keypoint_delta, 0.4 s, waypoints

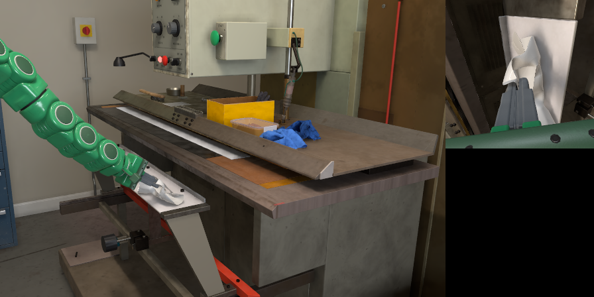R -211 463 1327, 62 56 55, -42 83 -38, 2. Camera 1295, 0 25 97, 100 -1 0

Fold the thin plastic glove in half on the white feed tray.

R501496500501496503497503500
